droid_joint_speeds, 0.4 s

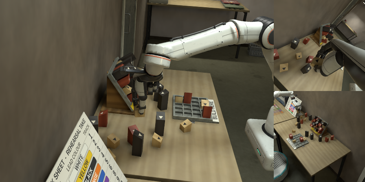R joints -20 32 73 -67 100 74, 698 92 227, -1 1 -100, 21 -98 -1, 34, tips 21 38 176, 34 93 178, 8 93 177, -15 61 80, -31 59 72. Torso joints 508. Base. Camera 698 1163 814, 1 -90 -44, -100 -4 6

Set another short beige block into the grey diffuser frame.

[0.35, -0.30, 0.28, 0.26, -0.81, -0.53, 0.86, 0.000, 0.000, 0.000, 0.000, 0.000, 0.000, 0.000, 0.000, 0.000, 0.000, 0.000, 0.000, 0.000, 0.000, 0.000, 0.000, 0.000, 0.000, 0.000]
